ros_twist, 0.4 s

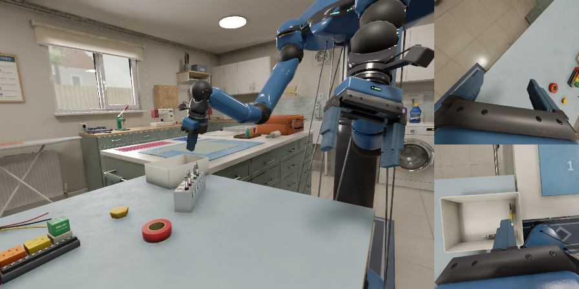R 626 -88 113, 16 -36 -92, -78 -61 11, 0. L 442 459 175, 42 27 -87, 87 -39 30, 94. Camera 775 722 256, -30 -94 -17, -95 31 -4

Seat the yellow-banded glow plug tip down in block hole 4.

right_twist: {linear: {x: -0.004, y: -0.071, z: -0.037}, angular: {x: 0.24, y: 0.36, z: -0.19}}
right_gripper: {position: 0.000}
left_twist: {linear: {x: 0.000, y: 0.000, z: 0.000}, angular: {x: 0.00, y: 0.00, z: 0.00}}
left_gripper: {position: 0.094}
